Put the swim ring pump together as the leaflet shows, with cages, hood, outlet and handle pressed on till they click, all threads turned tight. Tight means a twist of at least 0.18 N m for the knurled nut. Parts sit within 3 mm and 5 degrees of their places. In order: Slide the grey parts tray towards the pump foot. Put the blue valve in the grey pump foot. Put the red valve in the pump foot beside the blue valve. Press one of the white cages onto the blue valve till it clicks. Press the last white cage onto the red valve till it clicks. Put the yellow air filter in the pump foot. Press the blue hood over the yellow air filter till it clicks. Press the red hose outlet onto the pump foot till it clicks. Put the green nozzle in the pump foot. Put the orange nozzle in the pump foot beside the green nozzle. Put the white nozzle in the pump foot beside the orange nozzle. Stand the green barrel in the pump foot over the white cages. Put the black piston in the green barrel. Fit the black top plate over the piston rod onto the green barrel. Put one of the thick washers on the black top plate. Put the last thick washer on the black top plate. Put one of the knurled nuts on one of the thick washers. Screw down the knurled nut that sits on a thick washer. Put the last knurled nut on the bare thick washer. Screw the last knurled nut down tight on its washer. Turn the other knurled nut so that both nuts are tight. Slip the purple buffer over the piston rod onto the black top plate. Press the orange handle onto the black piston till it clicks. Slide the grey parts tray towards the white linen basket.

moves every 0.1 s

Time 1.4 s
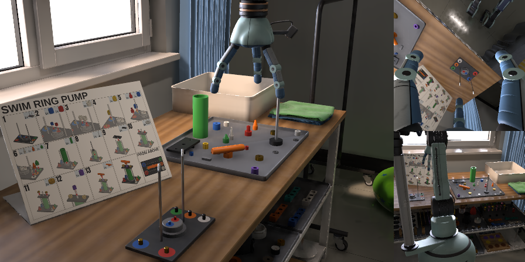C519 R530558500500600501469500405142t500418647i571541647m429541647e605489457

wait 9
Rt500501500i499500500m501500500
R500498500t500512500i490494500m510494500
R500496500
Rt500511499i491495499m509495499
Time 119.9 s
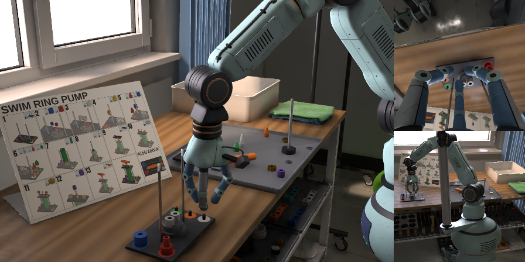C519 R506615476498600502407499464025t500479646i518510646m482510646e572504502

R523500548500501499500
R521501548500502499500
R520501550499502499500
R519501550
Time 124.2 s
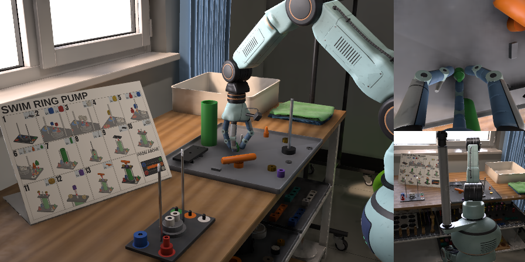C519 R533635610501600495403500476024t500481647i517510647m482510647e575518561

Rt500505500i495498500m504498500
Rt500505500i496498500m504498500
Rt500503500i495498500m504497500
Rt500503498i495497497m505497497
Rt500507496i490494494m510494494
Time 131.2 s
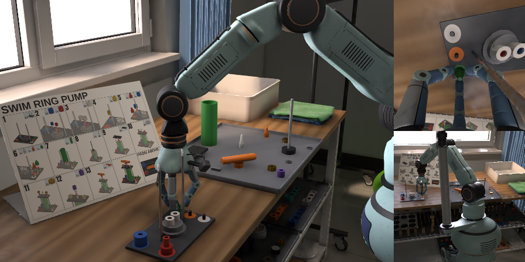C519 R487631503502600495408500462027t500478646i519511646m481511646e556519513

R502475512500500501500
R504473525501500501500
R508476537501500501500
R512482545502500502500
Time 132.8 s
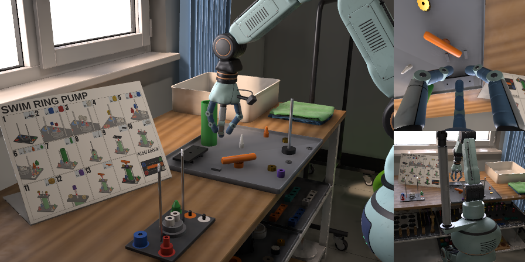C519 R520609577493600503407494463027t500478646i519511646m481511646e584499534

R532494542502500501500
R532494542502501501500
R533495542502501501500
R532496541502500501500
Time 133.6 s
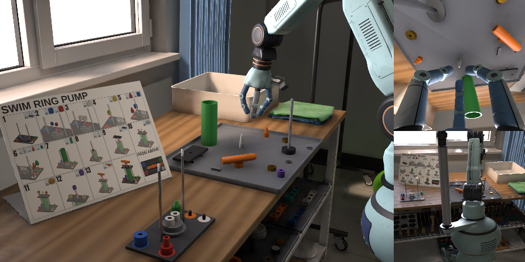C519 R548607614487599508407491464027t500478646i519511646m481511646e593498545

R528506544503500501500
R526510545503500501500
R522516544502501501500
R519522543502501501500
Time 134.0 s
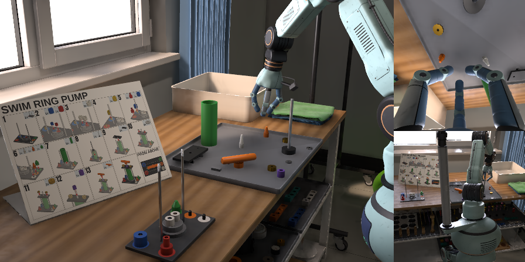C519 R559612634486598510407490464027t500478646i519511646m481511646e594503556

R515527536502500501500
R512530529502500501500
R507529519502501501500
R503527510502501501500
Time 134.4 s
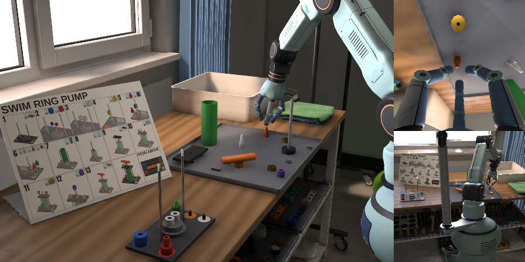C519 R563625645484598512407490464027t500478646i519511646m481511646e593512568

R501521504
R501514501
R500507500
hold
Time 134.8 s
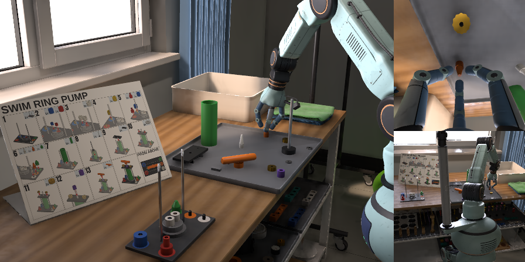C519 R563630646484598513407490464027t500478646i519511646m481511646e592515571

hold
R500500499
hold
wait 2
R500507500
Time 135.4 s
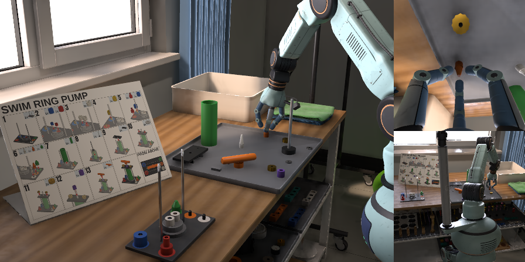C519 R563630646484598513407490464027t500478646i519511646m481511646e592515571

R501513499
R501514499
R500510500
R500505500
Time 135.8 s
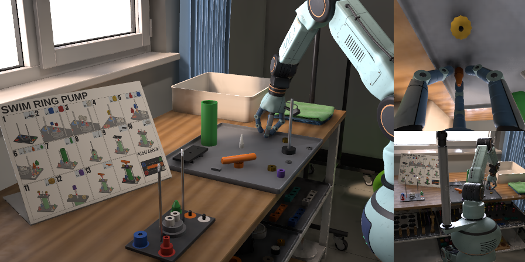C519 R563635645484598513407490464027t500478646i519511646m481511646e592517573

R500502500
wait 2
Rt500504500i496498500m504498500
hold
Rt500504500m504497500
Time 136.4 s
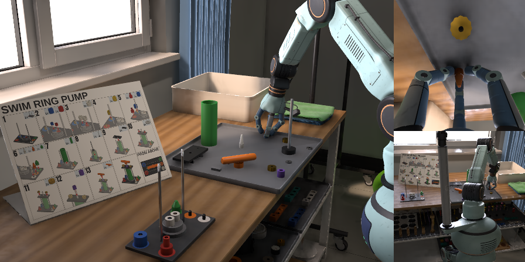C519 R564635645484598513407490464022t500481646i517510646m484510647e591518573

Rt500504500i496498500m504497500
Rt500504500i496498500m504497500
Rt500504500i496498500m504498500
Rt500501500i498499499m503499499
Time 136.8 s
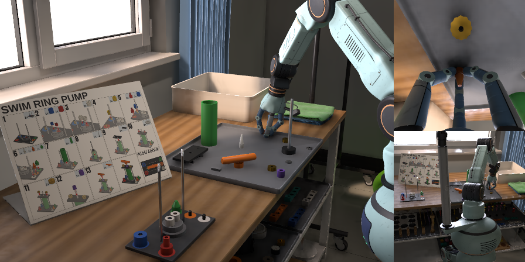C519 R564635645484598513407490464016t500484647i514508647m487508647e591517573

Rt500505497i493496496m508496495
Rt500509495i488493493m512493492
Rt500510495i487492492m513492492
Rm512493493
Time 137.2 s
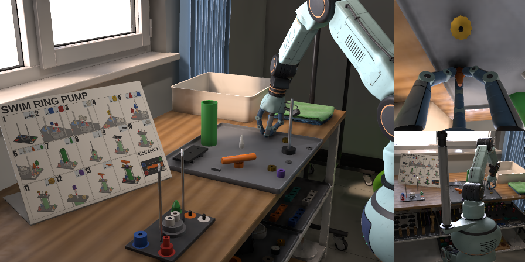C519 R564635645484598513407490464013t500485646i513508646m488506645e591518573

hold
Rm512494494
hold
hold
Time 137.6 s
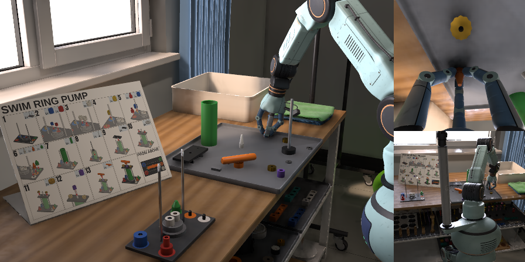C519 R564635645484598513407490464013t500485646i513507646m488506646e592518573

R500490500500499500500
R498480498500498500500
R490471491500495500500
R480468483500493500500
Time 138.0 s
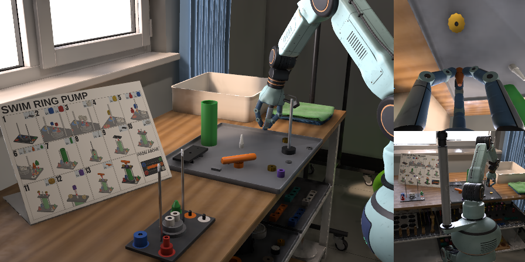C519 R561626643483598512409490459013t500485646i513507646m488506646e592514569

R472472473499491499500
R468478465499490499500
R468486459499490499500
R469490455499490499500m512495494
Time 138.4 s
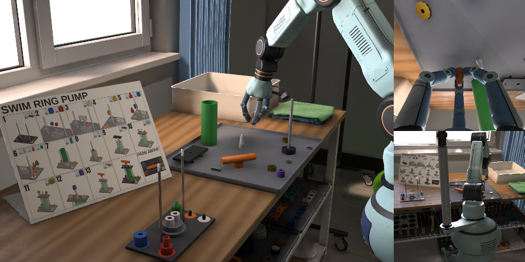C519 R547618627483598509416491447013t500485646i513507646m488506646e589507558

R471493454499490500500
R471494453499490500500
R473496453499491500500
R474497452499491500500
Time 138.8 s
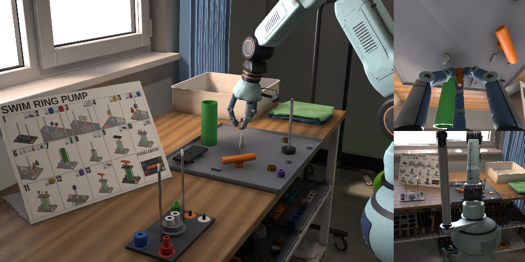C519 R535615606483598507424491435013t500485646i513507646m488506646e587502547

R473497451499490500500
R473497452499490500500
R474498452499490500500
R476498451499490500500
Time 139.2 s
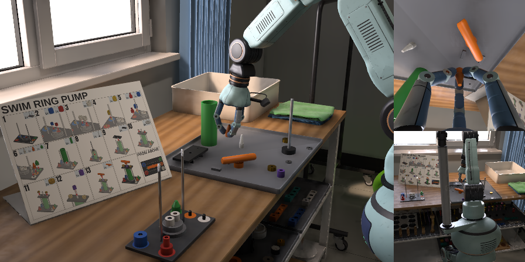C519 R524614587482598504434491426013t500485646i513507646m488506646e586499538

R476498450499490500500
R476498450500490500500
R478500450499490500500
R478500449499490501500
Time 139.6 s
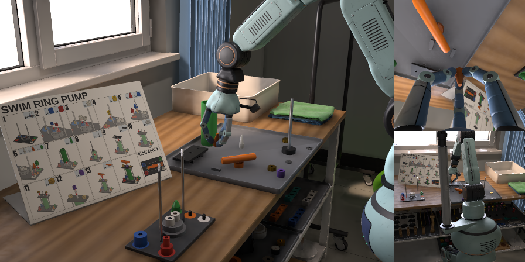C519 R513614562482598501447491416013t500485646i513507646m488506646e585498531

R479500450499490501500
R480501448499490501500
R482502448499490500500
R484503448499490500500
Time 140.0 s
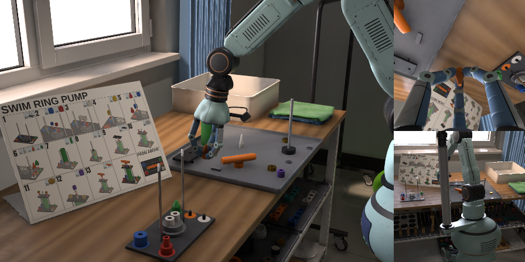C519 R505614539482598498460491409013t500485646i513507646m488506646e582498526

R485504448499490501500
R486504448499490501500i487492492m511495494
R486505447499490501500
R487507447499490501500
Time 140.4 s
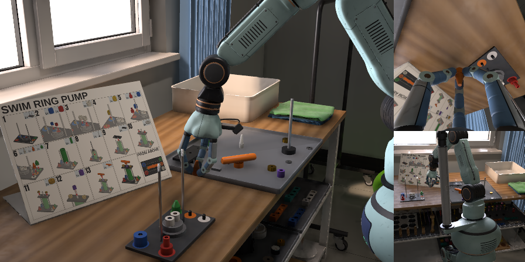C519 R498616516481598495475490404013t500485646i513507646m488506646e578499520

R490511451499491501500
R493515458499492501500
R496520470499493501500
R498523484500494501500
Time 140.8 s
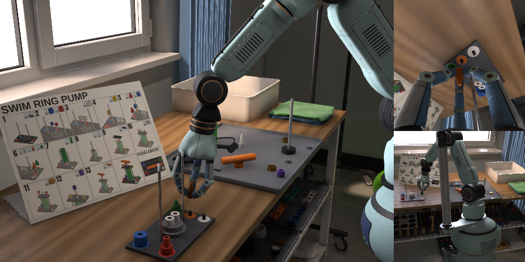C519 R496624500481598493486490402013t500485646i513507646m488506646e572503514

R499521494
R500515498
R501508500
hold
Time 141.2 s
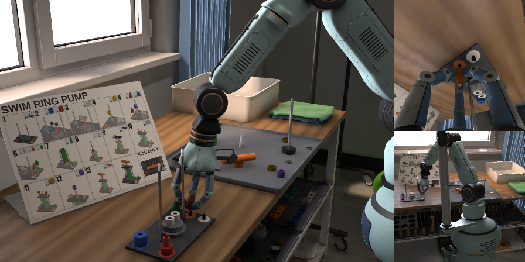C519 R496629499481598492488490401013t500485646i513507646m488506646e568506513

R500501500t501510495m511496495
hold
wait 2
R500500500
R500501500
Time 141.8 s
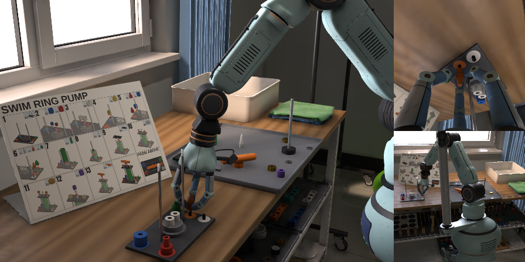C519 R496630499481598492488490401013t500485646i513507646m488507646e568506513

R500503500
R500503500
R500503500
R500504500
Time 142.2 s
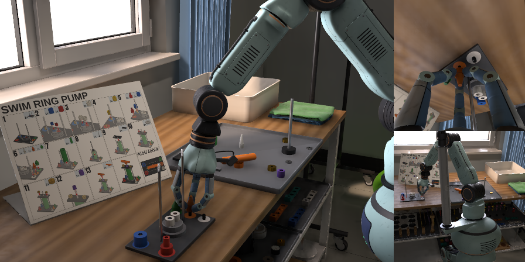C519 R496631499481598492488490401013t500485646i513507646m488507646e567507513

R500505500
R500505500
R500505500
R500505500
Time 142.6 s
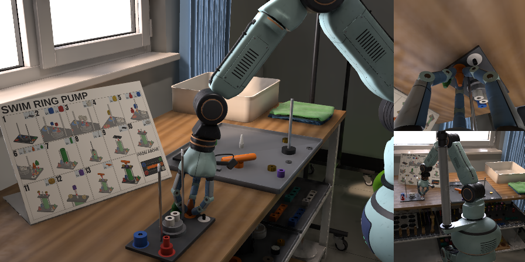C519 R496633499481598492488490401013t500485646i513507646m488507646e566508513

R500504500
hold
hold
Rt501509495i486492492m510494494
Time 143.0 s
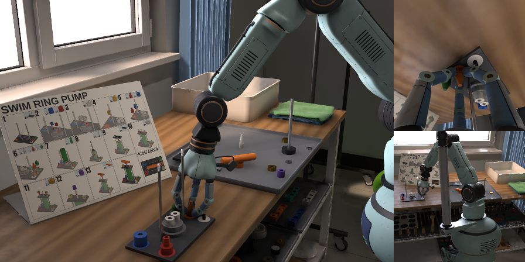C519 R496634499481598492488490401013t500486646i513507646m488507646e566509513

hold
Rt500505498i493496497m505497498
Rt500500501i500499500m500501500
Rt500498500i502501500m498502500
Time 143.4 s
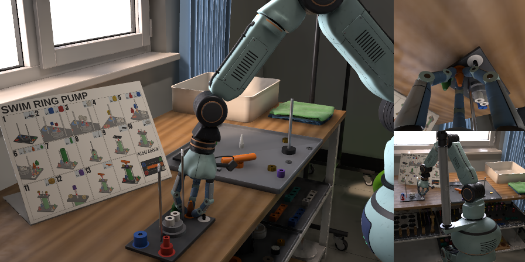C519 R496634499481598492488490401014t500485646i514508646m487507646e566508513

Rt500496500i504502500m497503500
hold
Rm498501500
Rm497501500
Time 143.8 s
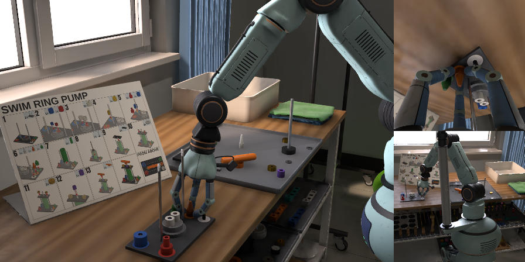C519 R496634499481598492488490401023t500481646i517510646m484509646e566508513

Rt500499500
hold
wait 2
R500491500
R501480502
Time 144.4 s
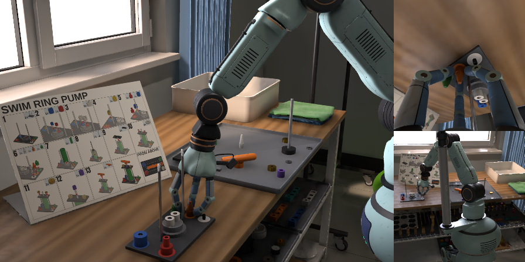C519 R496631499481598492488490401024t500480646i517510646m482510646e567508513

R508474511
R515472522501499499500
R520476534501499498500
R522482543501500497500
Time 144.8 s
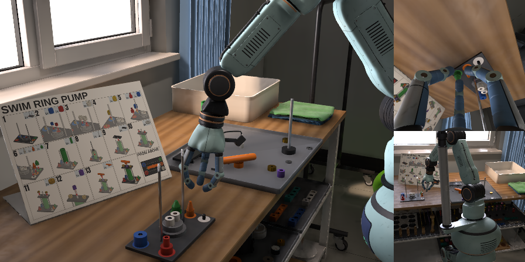C519 R503620510482598493488491401024t500480646i517510646m482510646e576501517

R521486549502500497500
R519489550
R518492552502499498500
R516493552502499497500
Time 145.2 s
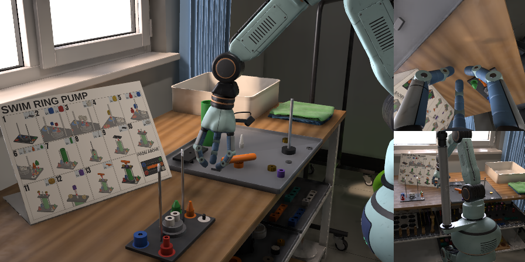C519 R511616532485599495489493401024t500480646i517510646m482510646e584497523

R516494553502500497500
R516495553503500498500
R517495552503500498500
R517496552502499497500
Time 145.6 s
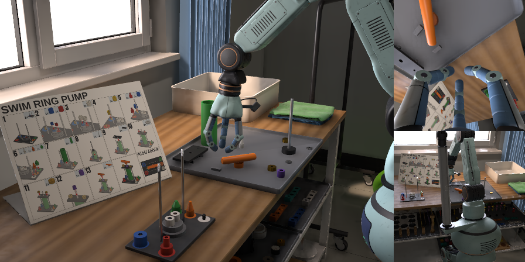C519 R518613555488599497489496401024t500480646i517510646m482510646e587496528

R517497553502499497500
R517499552502500498500
R519500552503500498500
R519501553503500498500
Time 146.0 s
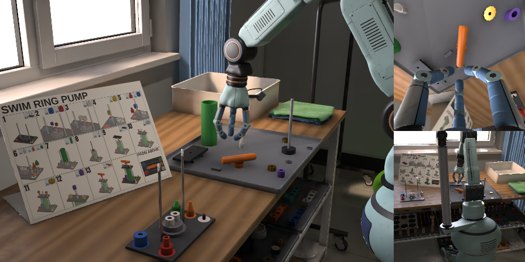C519 R526613578491600500490499401024t500480646i517510646m482510646e587498535

R518503553502499497500
R517506552502499497500
R516509552503500498500
R515512550503500498500
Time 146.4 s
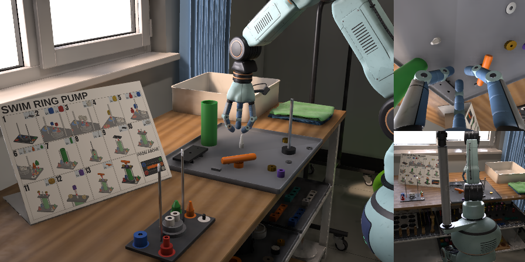C519 R534616601495600502491501400024t500480646i517510646m482510646e584502545

R513516545
R510520540502500498500
R507523530
R505523519502499499500
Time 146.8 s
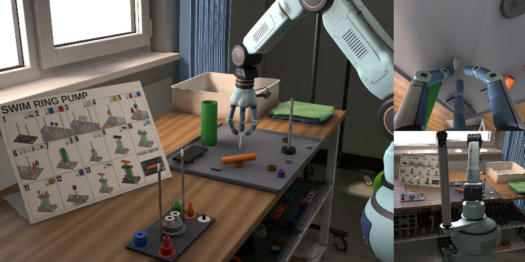C519 R538625616497600503491503400024t500480646i517510646m482510646e581510556

R502519509
R500514502
R500508500
R500503500
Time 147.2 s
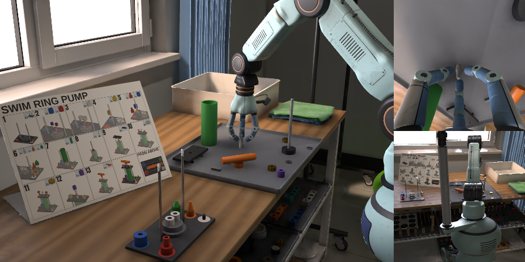C519 R538630618497600504492504400024t500480646i517510646m482510646e579513559

hold
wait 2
R500507500
R499512501
R499513501
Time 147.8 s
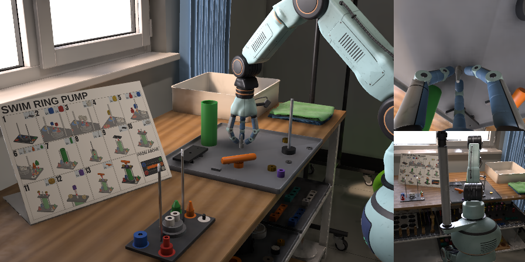C519 R538632618498600504492504400024t500480646i517510646m482510646e579515560

R500510501
R500506500
R500502500
hold
